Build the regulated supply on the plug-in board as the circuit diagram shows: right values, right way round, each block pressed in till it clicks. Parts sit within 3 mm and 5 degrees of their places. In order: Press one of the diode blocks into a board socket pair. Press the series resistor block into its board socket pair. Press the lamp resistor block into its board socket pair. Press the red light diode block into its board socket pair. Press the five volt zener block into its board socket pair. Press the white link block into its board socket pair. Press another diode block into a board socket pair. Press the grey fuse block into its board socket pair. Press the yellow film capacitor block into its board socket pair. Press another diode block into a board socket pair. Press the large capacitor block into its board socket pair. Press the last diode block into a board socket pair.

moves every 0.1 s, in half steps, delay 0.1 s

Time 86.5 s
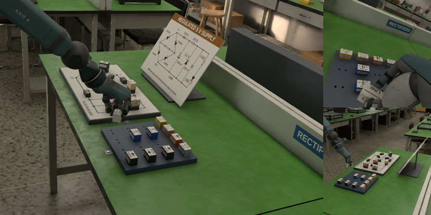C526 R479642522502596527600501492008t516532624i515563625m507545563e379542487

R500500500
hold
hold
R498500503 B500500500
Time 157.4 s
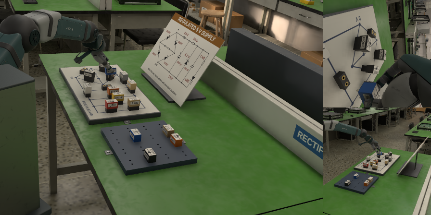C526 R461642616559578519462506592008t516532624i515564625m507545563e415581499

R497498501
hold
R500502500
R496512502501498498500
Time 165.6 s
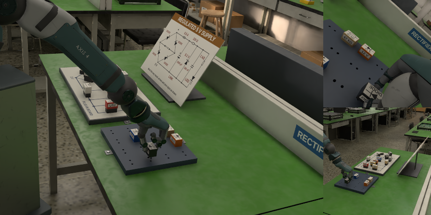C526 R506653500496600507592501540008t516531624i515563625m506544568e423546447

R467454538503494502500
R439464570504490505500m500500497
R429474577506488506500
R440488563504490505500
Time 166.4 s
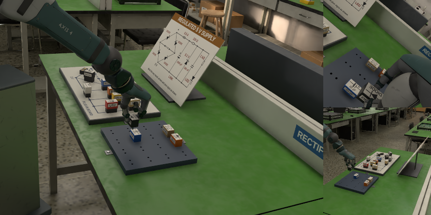C526 R490641517491599510587503549008t516531624i515563625m506545563e413543447

hold
B501500499
B504500498
B509500496
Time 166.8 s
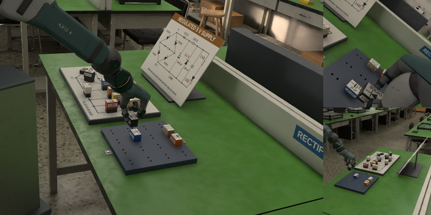C526 R490641517491599510588503548008t516531624i515563625m506545563e413543447

B514500494
B518500491
B522500489
B527500487
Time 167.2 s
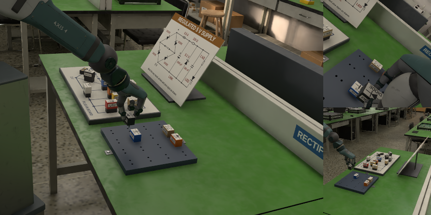C526 R487642519491599511589503546008t516531624i515563625m506545563e410543450

B532500485
B536499483
B540499480
B544499480
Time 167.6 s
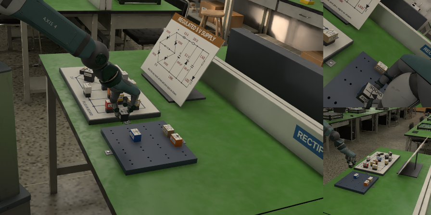C526 R481642525492599511591503541008t516531624i515563625m506545563e399543462

B548499479
R500500500 B551499476
B554499474
B558498472
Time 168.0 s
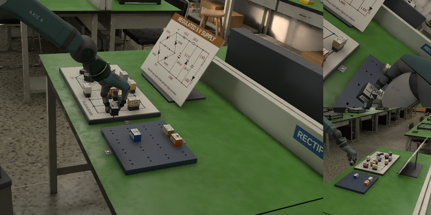C526 R474642533493599511593503536008t516531624i515563625m506545563e389543472

B561498471
Rt504538480i508462479 B564498471
B566498470
B568498468
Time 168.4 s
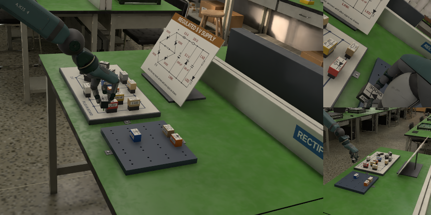C526 R464642545494599512596503528008t515531624i515563625m506545563e376543491

B570498467
B572498466
B574498465
B575497465
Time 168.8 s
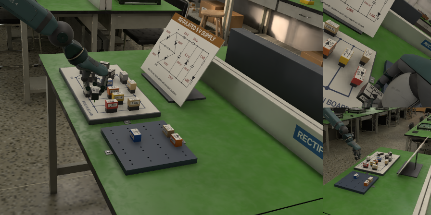C526 R455642559495599513598503518008t515531624i515563625m506545563e362543514

B576497464
B576497465
B577497465
B577497464
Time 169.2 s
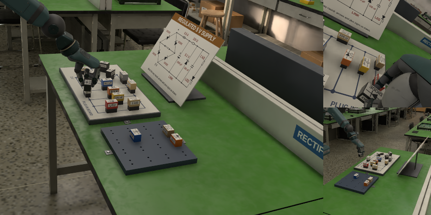C526 R447642576496599513600503507008t515531624i515563625m506545563e349543541

B576497465
B576497465
B575497466
B574498466
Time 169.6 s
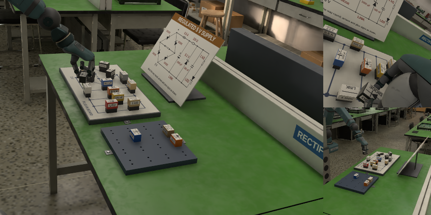C526 R440642593498599513600503496008t515531623i515563625m506545563e339543569

B572498467
B570498466
B569498467
B567498469
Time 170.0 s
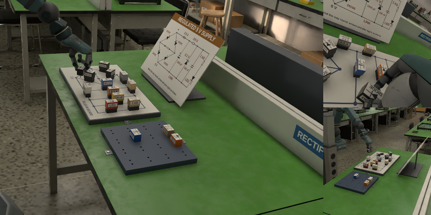C526 R436642610499599513599503486008t515531623i515563625m506545563e333543597

B564498470
B561498471
B559498473
B556498474
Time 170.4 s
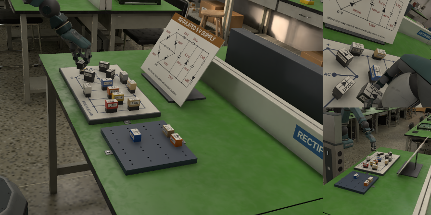C526 R433642625500599514597503477008t515531623i515563625m506545563e330543622

B552498476
B548499478
B545499481
B541499482
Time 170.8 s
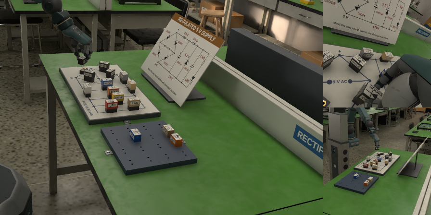C526 R432642637501599513595503470008t515531623i515563625m506545563e329543642

B536499483
R500500500 B532499486
B528499488
B524499491
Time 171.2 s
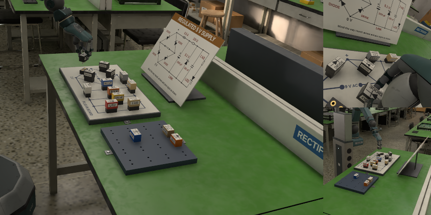C526 R432642646502599513593503465008t515531623i515563625m506545563e329543659

B519499493
B515500495
B510500496
B505500497
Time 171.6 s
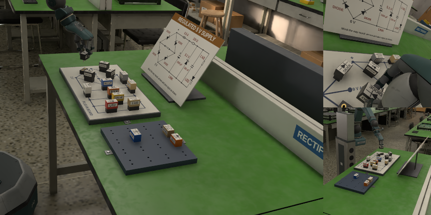C526 R432642651502599513593503463008t515531623i515563625m506545563e329543665

hold
hold
hold
hold
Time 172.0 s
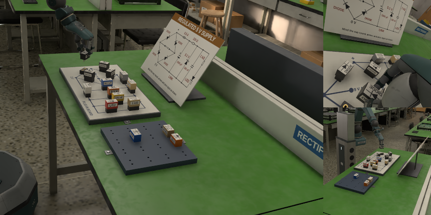C526 R432642651502599513593503463008t515531623i515563625m506545563e329543666

hold
hold
hold
R497506505
R494512508501500498500
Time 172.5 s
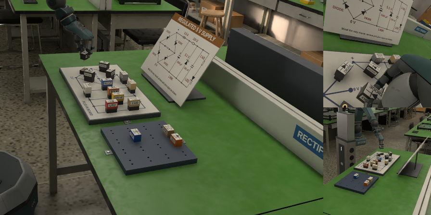C526 R432642651502599513593503463008t515531623i515563625m506545563e329543666

R491520513501500496500
R490526515501500496500
R493528514501500496500
R495528511
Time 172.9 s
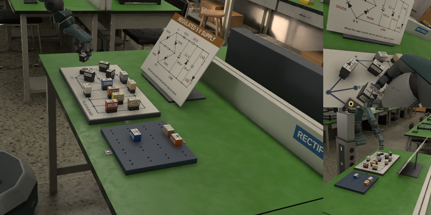C526 R431646653505599514593501463008t515531623i515563625m506545563e330543666

R497526505
R499520502
R500516500500500500500
R499514502
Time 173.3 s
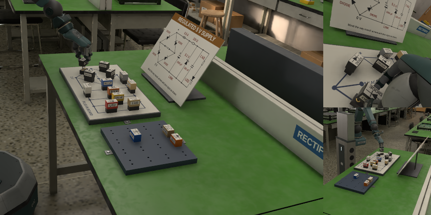C526 R430651654506599514593500463008t515531623i515563625m506545563e332543666

R499514502
R501514503
Rt504537482
hold
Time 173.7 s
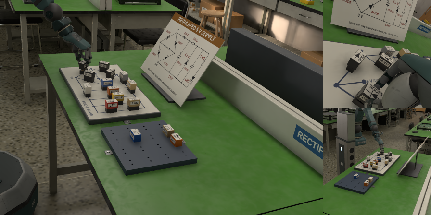C526 R430654655506599514593500463008t515531623i515563625m506545563e334544666

hold
hold
R498514503t505542477i509458474
R497530505500498500500t506545474i510455471
